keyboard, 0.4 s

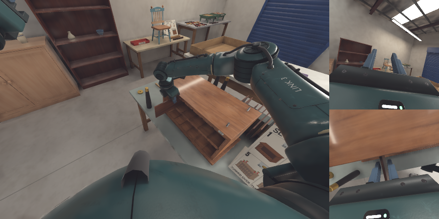R 48 430 474, 28 94 19, 56 0 -83, 20. L -346 -16 356, -8 -46 89, 100 0 9, 42. Base. Head -11 47. Camera 651, 0 73 68, 100 0 0

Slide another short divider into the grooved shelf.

R> a53 f5 s35 k1 j1
